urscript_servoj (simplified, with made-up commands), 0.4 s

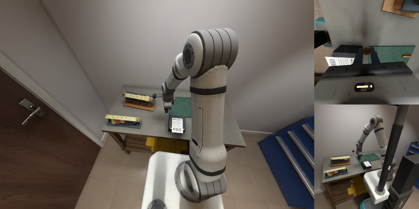R joints -21 27 121 -1 32 -78, 474 153 108, 0 -1 -100, 99 16 0, 22. Torso joints 520. Base. Head 8 51. Camera -1 160 746, 63 8 -77, 13 -99 0
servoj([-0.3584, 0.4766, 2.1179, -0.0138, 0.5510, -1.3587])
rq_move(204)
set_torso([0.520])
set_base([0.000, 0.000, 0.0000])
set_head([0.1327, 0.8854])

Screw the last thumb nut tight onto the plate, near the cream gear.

servoj([-0.5800, 0.5003, 2.0340, 0.0025, 0.6094, -1.4697])
rq_move(254)
set_base([0.000, 0.000, -0.0004])
set_head([0.1314, 0.8850])
